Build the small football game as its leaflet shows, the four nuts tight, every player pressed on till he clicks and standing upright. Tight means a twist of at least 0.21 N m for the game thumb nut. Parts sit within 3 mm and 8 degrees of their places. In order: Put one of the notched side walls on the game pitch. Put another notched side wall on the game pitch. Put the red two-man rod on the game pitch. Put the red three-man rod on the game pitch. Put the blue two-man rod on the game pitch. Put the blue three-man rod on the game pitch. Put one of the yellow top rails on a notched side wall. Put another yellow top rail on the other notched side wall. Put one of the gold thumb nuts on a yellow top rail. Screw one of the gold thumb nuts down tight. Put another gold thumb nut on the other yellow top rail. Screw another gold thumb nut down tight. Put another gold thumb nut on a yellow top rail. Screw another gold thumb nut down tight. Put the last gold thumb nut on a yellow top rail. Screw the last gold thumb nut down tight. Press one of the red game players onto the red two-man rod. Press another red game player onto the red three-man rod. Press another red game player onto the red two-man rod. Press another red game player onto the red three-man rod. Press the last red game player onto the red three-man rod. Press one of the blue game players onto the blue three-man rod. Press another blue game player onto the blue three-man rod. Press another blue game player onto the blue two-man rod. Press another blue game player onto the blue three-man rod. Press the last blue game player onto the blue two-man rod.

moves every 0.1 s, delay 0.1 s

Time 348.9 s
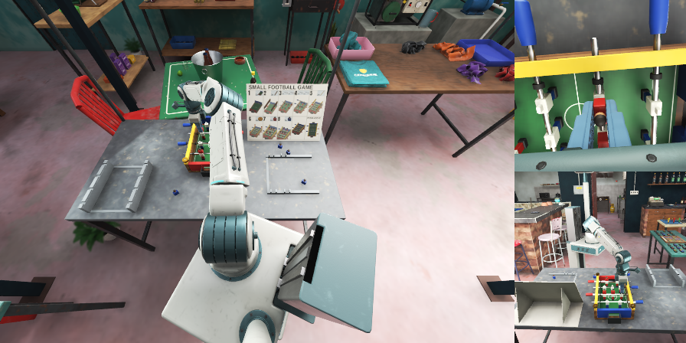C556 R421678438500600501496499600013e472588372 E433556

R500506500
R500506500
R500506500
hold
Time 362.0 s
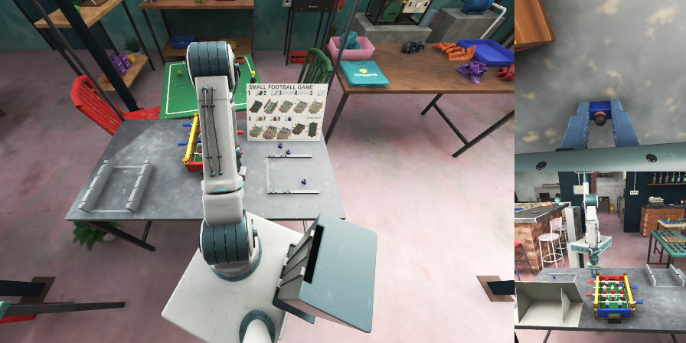C556 R471698366500600501599500487023e473552354 E433556

R499464500
R497457507500499500500
R494454516e533472471
R488455533499497500500e531482478
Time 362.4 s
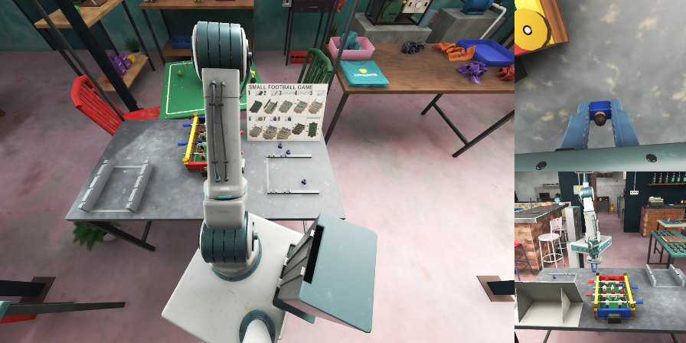C556 R470683368500600501599500488023e480541345 E433556

R482459547499496500500e521492489
R477468557499495500500e510505503
R475478561500495500500e503514516
R475491562500494500500
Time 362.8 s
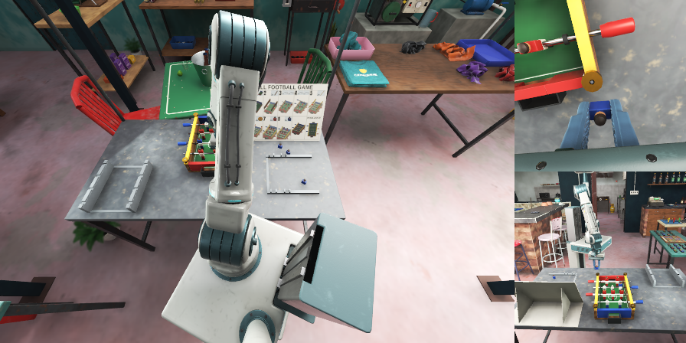C556 R463667387500600500600500493023e489536340 E433556

R475501562501494501500
R475513560501495501500
R477520555501495500500
R483522542
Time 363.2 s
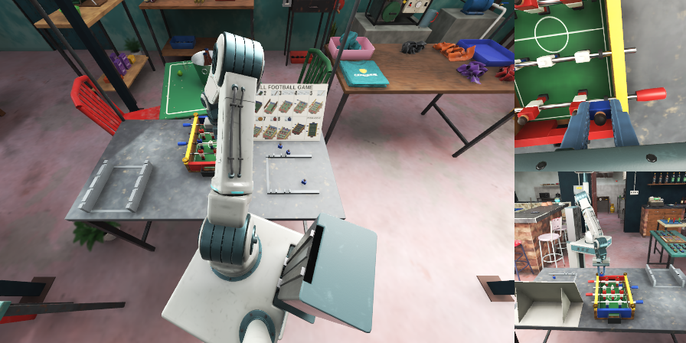C556 R453668411500600500600500500023e487548352 E433556

R489518527501498500500
R496510513
R499504504
hold
